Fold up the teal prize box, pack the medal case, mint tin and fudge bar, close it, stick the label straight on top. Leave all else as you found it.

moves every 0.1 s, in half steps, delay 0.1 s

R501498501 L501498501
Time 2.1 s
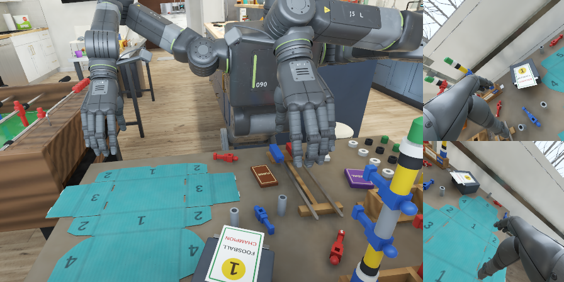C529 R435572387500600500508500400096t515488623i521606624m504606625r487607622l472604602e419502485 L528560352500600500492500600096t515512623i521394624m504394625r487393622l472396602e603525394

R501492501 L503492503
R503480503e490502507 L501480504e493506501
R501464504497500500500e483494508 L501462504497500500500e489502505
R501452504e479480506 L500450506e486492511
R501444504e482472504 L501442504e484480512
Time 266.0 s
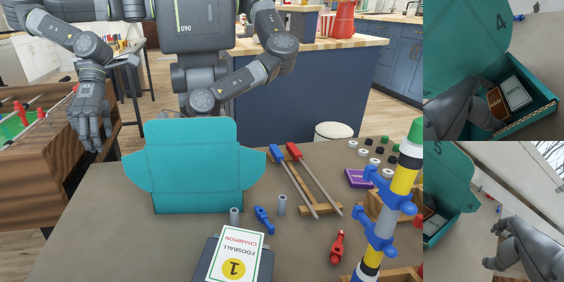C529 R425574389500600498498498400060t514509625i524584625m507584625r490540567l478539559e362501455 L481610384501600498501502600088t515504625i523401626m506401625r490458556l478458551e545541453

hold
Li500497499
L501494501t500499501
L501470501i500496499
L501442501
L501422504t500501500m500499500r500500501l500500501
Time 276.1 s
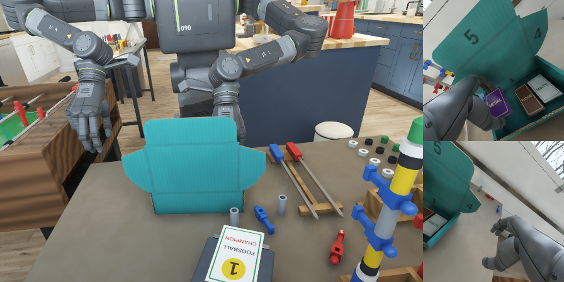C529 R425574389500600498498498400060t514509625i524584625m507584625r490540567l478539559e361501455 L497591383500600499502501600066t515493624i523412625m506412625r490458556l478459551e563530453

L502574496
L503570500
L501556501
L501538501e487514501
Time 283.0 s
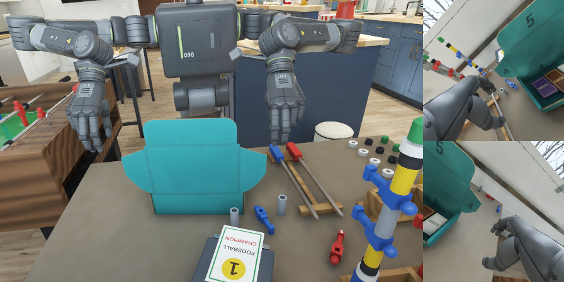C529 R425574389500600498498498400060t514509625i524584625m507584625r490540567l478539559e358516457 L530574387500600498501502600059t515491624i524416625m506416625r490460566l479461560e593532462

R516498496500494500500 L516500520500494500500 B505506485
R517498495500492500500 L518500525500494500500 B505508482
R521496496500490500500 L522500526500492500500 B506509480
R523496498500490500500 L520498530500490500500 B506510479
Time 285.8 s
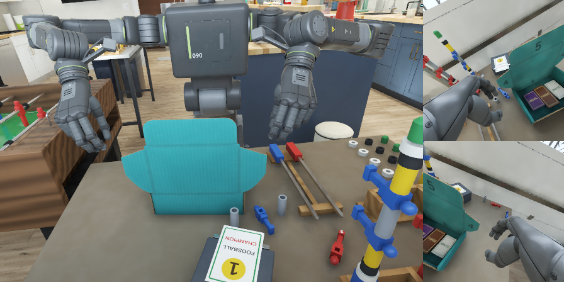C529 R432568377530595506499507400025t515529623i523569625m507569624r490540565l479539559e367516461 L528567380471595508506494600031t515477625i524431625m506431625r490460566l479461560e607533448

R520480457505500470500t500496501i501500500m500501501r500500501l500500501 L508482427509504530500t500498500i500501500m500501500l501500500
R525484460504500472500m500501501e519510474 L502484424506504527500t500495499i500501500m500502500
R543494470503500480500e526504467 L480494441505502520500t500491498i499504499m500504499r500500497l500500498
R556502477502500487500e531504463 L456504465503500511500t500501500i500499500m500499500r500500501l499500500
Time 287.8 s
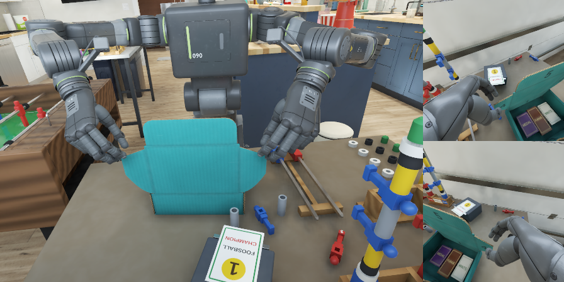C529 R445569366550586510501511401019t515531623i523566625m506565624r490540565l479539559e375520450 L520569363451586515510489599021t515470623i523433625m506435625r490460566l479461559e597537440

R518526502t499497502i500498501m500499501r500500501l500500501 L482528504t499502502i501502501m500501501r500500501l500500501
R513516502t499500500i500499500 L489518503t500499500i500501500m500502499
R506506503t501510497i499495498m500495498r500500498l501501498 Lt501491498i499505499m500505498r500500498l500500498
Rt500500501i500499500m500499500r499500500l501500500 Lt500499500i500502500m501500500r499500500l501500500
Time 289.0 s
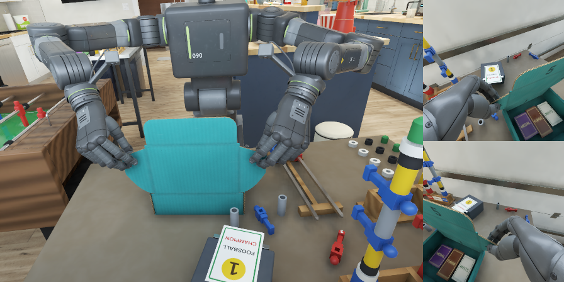C529 R449574366550586510501511401001t515538625i524554626m506554626r490540566l479539560e377522449 L517575363451586515510489599001t515462625i524446626m507446626r490460566l478461560e596540439

Rt503527487i497489494m499489493r500500497l500500497 Lt503473488i497511495m499511493r500500497l501500497
Rt504533482i496484492m499485491r500500497 Lt505466482i496515493m499516491r500500497
R500496503500502500500t504532483r500500497l501500497 L500496503500498500500t504468483r500500497l501500497
R501496507499514501500r500500497 L501496507500486500500i497516493m499516491r500500497
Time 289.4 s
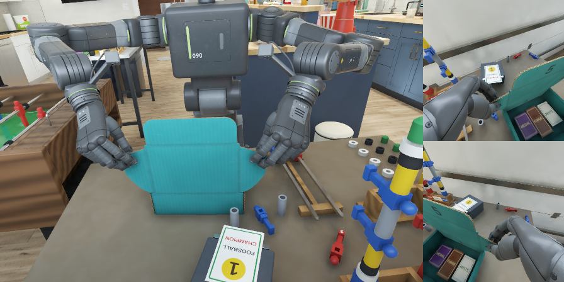C529 R449574366550586510501511401000t515541623i522554625m506554625r490540564l479539557e377522449 L516575363451586515510489599000t515459624i523446625m506446625r490460563l479461557e596540439

R500496511499528501500t505530484i500483492r500500497l501501498 L503496511499472499500r500500497l501499498
R498496516500536500500r500500497l500500498 L502496517499462499500r500500497l500500498
R500498517501538501500 L501498518500460500500
R501498516501538501500r500501497l500500498e503488497 L500498517500460500500i497515493r500499497l500500498
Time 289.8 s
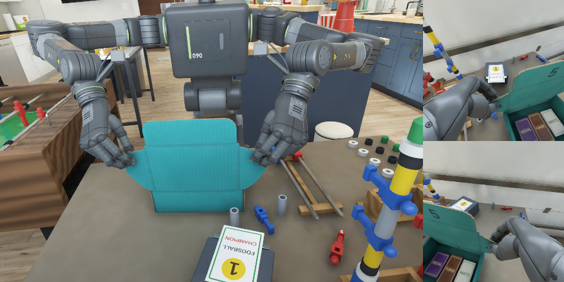C529 R449574367551586502487510401000t513541623i518553625m504554625r490540560l479540554e375520450 L516574365450586507495489599000t515459623i523447625m506446625r490460560l479460554e597540440

R502498514501540501500e507488493 L500498514501460499500e495496494
R505498514500540500500e509494492 L497496514501460499500
R507498516500540500500m501484491r499501499l500501499e513496488 L495496515500460500500i493512494m498518489r500499499l500499499
R508498517500540500500 L494498517500460500500
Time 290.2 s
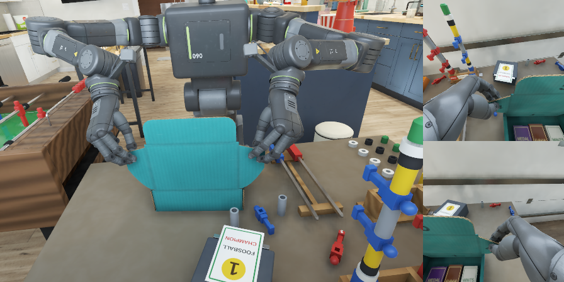C529 R449574369549586490462510408000t512542623i518553624m504555625r490541558l479540552e376518449 L516574367450586493469489594000t514459623i527450624m506445626r490459557l479460553e597540440

R509498516501540501500 L491498517500460500500
R511498514500540500500i501485493m499482490r500501499l500501499 L490496515500460500500t507470484r499499499l500499499
R514496515500540500500 L488498517500460500500
R514496515500540500500 L485498517500460500500t510471485m497521488r499499499l500499499
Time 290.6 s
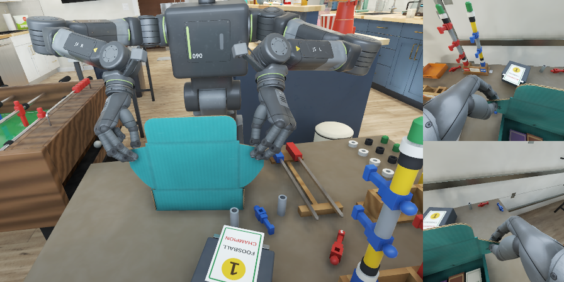C529 R450574371544587477439510421000t511542623i518552624m506556625r490541557l478541552e379518446 L516574369454587480445490583000t511457623i522449624m508444626r490458557l478459552e593541437

R518498516500540500500e539494469 L483498516500462500500
R521498513501540499500e545494466 L481498515500462500500m497522487
R524498513501538499500e553494463 L480498516501462501500
R529498514501534499500 L474498516501466501500
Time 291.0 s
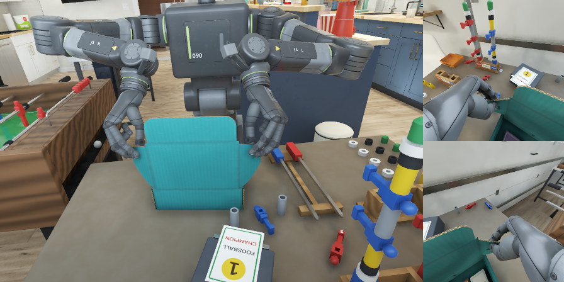C529 R451574373536587465420509441000t511542623i518552624m508555625r490542556l478541551e386517441 L514574371462587468425491565000t511457623i522448624m506444626r489458556l478458551e585542433

R532498514500526500500 L468498516501474501500
R521498508500504500500 L481500509501498501500e480496491
R504498502501480499500t509529485i502484493m497481489r500501499 L496500501503522500500t508470484i498517492m498518489r500499500
R492500497501464499500 L510500496503538500500
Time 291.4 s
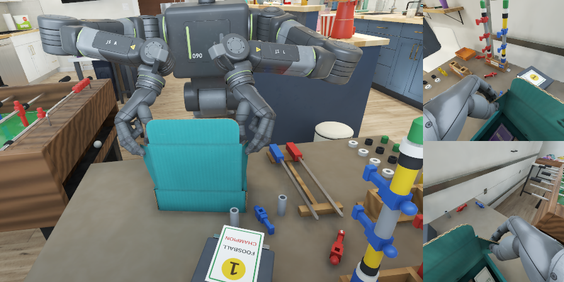C529 R455574375529587459411509455000t512542623i518553624m508555625r490542556l478541551e393517436 L511574373468586462415491551000t515459623i522445625m506447625r489458556l478458551e578543429

R490500495501458499500 L509498495501542501500m498516490
R490500493501456499500i503482492 L509498492500544503500
R490500490501456499500 L507498490501544501500
R489498488500458497500e467500529 L509500489501542501500
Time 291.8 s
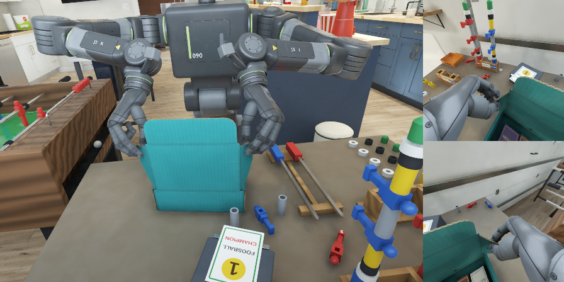C529 R453574374538587468424509436000t512542623i517553625m506554625r490543556l478541551e385518442 L513574371460587471429490570000t518459624i529447625m507448624r490457556l478458551e587542433

R490498490500462497500i501483492 L507498490501540501500
R495498494501474499500 L503498494499528501500t503468483m498514491
R499498499500488500500i500485493
Ri498489495
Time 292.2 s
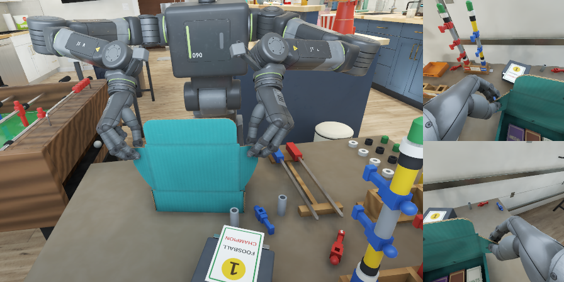C529 R451574372545587478442510420000t514542623i523553625m507554625r490543556l478541551e379518447 L515574369454587482447489584000t518459624i529447625m507448624r490457556l478458551e593541437

hold
Li491517492m500514492
Lt502483493i494509496m500507496
L500498503t501500500i501500500m501500500
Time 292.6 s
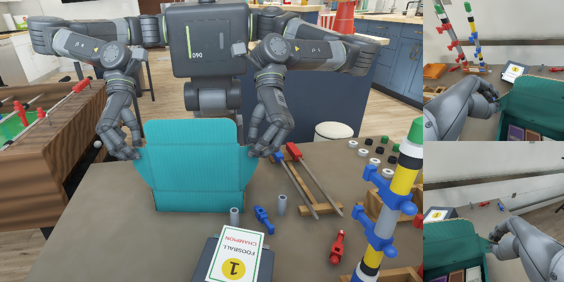C529 R451574372545587479442510419000t513542623i524553625m507554625r490543556l478541551e379518447 L515574369453587482448490585000t516459624i526447625m504448624r490457556l478458551e593541438

Lt501501500i503499500m501499500
Lt501501500i502499500m500499500
Lt500501499i501499499m500498499
Rt508530484 Lt500502499i501498499m500498499
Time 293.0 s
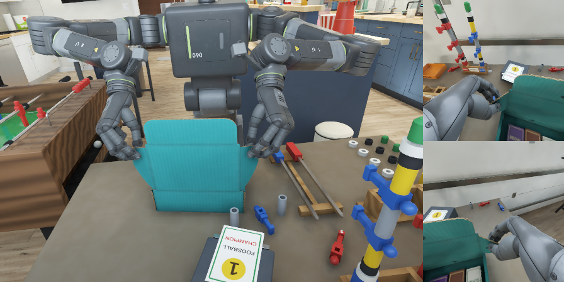C529 R451574372545587479442510419000t513542623i524553625m507554625r490543556l478541551e379518447 L515574370453587482449490585002t517462624i528445625m505446625r490457556l478458551e594541438

Lt500507500i500493499m500493500r500502503l500501503
Lt499506500i498492500m500493501r500503504
Lt499504501i496495501m501495501r500502507l501502506
Li497499501m501498501l501501503
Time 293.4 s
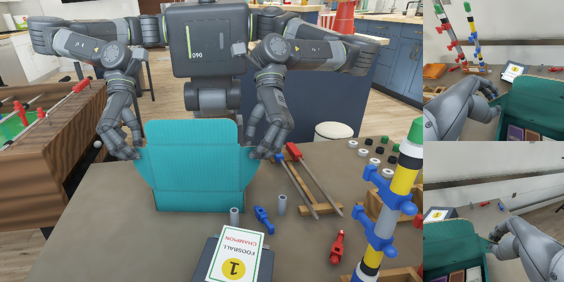C529 R451574372545587479442510419000t514542623i524553625m507554625r490543556l478541551e379518447 L515574370453586482449490585014t516468624i528437624m505439624r490459559l478459553e593541438

Li497501501r500501503l500500503
Lt499500500r500500502l500500502
Rt509530484i497488495m498481489 Lr500500502
hold
L505484506503498500500t500503500i500497500m500497500r500500502l501500501
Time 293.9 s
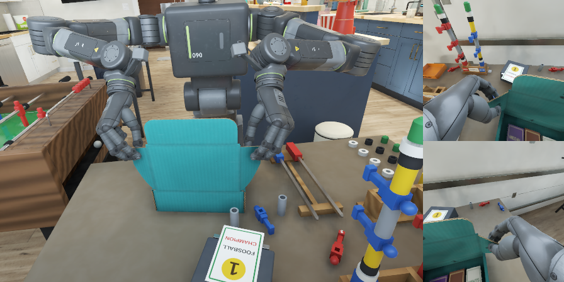C529 R451574372545587479442510419000t514542623i525553625m507554625r490543556l478541551e379518447 L515574370453587482449490585015t515468624i524438626m506438625r490460565l478460558e593541438

L515462510506496500500
L518444510503498497500t500505500i500495500m500495500e509466497
L511440509499504493500t500505500i500495500m500495500l500501501e503462494
L494446505493512487500
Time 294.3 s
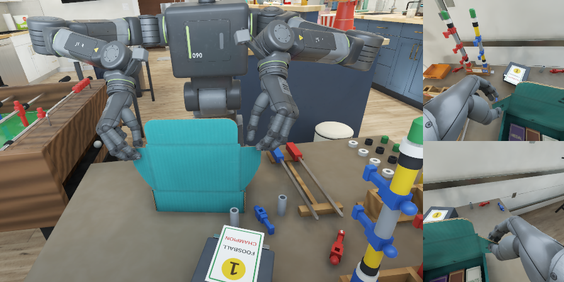C529 R451574372545587479442510419000t514542623i525553625m507554625r490543556l478541551e379518447 L517568371454587483447489584024t515472624i524434626m506434625r490460566l479460559e595538438

L479450501486522483500
L469454499481526480500t500501500
L465456498479530478500
L466456496479528478500
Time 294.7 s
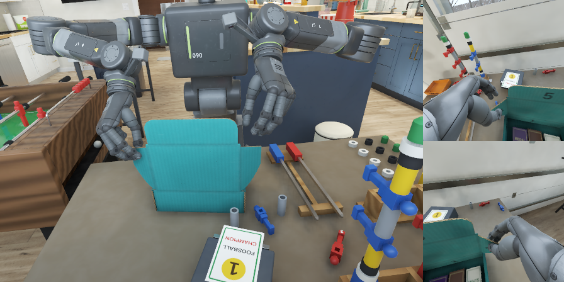C529 R451574372545587479442510419000t514542623i525553625m507554625r490543556l478541551e379518447 L514558371462591481459502591029t515475624i524431626m506431625r490460566l478461560e593532435

Rt510530484 L468456498479528478500
L468454498478528480500
L468456498478530480500
L468458498478530480500e490472493
